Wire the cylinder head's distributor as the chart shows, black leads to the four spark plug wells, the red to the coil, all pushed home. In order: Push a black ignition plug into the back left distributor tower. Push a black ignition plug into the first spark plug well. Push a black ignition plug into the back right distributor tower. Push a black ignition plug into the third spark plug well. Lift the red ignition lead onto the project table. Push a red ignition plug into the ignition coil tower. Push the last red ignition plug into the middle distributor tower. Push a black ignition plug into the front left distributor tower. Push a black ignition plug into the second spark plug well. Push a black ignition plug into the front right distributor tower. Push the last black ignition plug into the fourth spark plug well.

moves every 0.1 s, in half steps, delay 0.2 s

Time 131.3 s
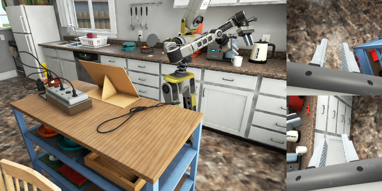C524 R655566563580554527482564425031e548561526 L683558577524583449409500458029e698521670

R525476536568496478500
R524474516572502478500
R520476496574508477500
R518480474576514479500
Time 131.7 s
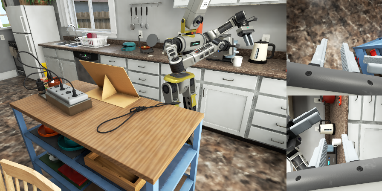C524 R661563575583522552498593463031e551578529 L683558577524583449409500458029e698522670

R516490450579518481500
R512506429579524485500
R508528409580530491500
R501550398578536495500
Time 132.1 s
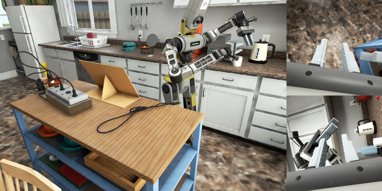C524 R665558570587480544512597518031e551597536 L683558577524583449409500458029e698522670

R492576390578540499500
R482602387577542503500e474568573
R470628386581542507500
R454652388589542510500
